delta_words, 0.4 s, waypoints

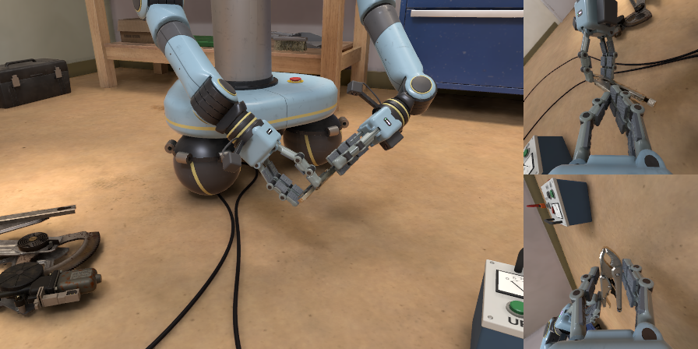R 75 334 683, 71 67 -22, -60 74 31, 39. L 140 312 746, -76 48 -45, -16 52 84, 0. Camera 502, -1 41 91, 100 2 0

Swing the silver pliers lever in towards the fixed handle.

R up 1 tipaway 0 close 10 L left 2 down 2 away 2 tipaway 0 open 1
